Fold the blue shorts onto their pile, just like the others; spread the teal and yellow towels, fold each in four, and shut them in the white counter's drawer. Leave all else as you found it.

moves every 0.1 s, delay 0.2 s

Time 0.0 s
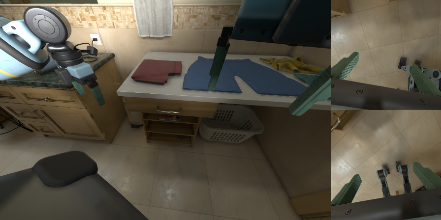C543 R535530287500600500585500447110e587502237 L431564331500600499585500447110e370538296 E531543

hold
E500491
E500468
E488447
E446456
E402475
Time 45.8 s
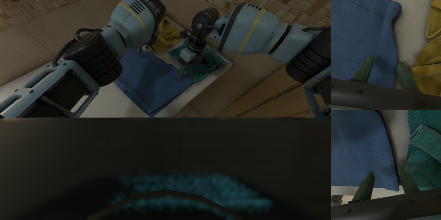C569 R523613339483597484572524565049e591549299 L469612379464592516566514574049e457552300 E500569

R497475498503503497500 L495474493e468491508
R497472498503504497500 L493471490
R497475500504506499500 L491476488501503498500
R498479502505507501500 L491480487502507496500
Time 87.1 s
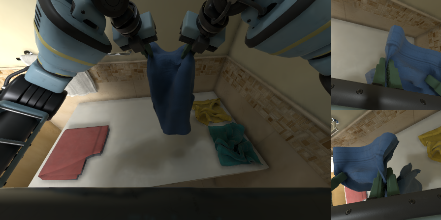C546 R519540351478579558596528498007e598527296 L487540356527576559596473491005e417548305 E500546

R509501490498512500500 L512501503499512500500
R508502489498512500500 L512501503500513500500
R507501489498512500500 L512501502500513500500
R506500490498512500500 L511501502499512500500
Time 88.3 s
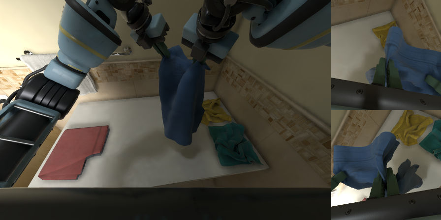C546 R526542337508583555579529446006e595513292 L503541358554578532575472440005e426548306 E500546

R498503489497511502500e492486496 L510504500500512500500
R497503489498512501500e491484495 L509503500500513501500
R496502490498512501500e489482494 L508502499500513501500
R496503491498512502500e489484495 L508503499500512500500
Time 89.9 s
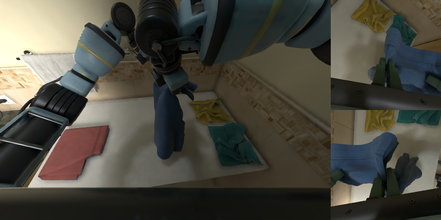C546 R506562328522589540543528414006e569509297 L496561358559580500537472412005e424558305 E500546

R474520502 L475521503
R473520502499500501500 L474521503
R473520502 L473520503
R473519503500499502500 L473519503
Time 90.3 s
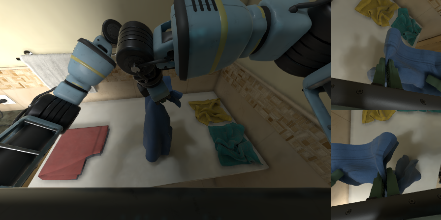C546 R495571329521590539543527414006e558514300 L485571359559581500537473411005e416564302 E500546

R473518503500499502500 L473519503
R473518504 L472519504499500501500
R473517504499500501500 L472518504
R478514503e481516500 L477513503e487502494
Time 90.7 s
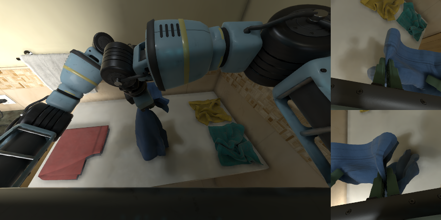C546 R483580330519590539543528414006e546520301 L473579361559581499537473411005e409569299 E500546

R484509502 L484510502
R492504501 L492505501
R498501500500500501500
hold
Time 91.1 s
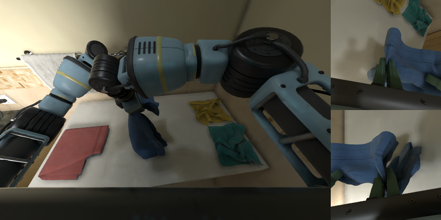C546 R474585332518591538543527414006e540525300 L464585362558581499537472411005e405570297 E500546

hold
R500500500
hold
hold
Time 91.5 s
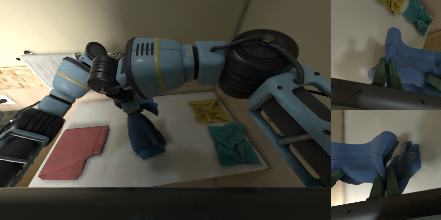C546 R474586332518591538543528414006e540525301 L464585362558581499537472411005e405570297 E500546

hold
hold
hold
hold
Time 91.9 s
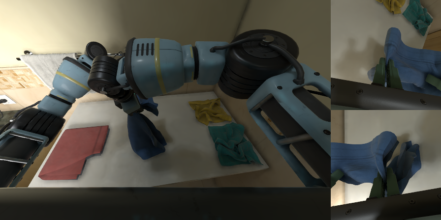C546 R474586332518591538543528414006e540525301 L464585362558581499537472411005e405570297 E500546

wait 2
R506496499501500500500 L505495500501500500500
R512491499503500500500 L511489500503500500500
R518486499504501500500 L519483500504500500500
R523483499505501499500 L524479499505500500500
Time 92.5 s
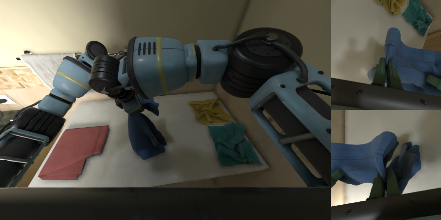C546 R477584332518590540543529415006e543524301 L466583362558581501537474411005e406569298 E500546

R525481499505501499500 L525477499505500500500
R525481499505501499500 L524476499505499500500
R524481499505502499500 L523476499505499500500
R523481499505502499500 L523475499505500500500
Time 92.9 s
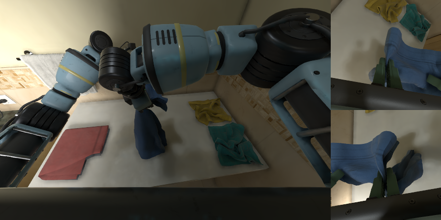C546 R487576331519586546542535417006e552517301 L476573362558581507538480409005e410566300 E500546

R523481499505501499500 L523475499505500500500
R523480500506501499500 L523474499505500500500
R523480500506501499500 L522475498505499500500
R522480500506501499500 L521474498506499500500
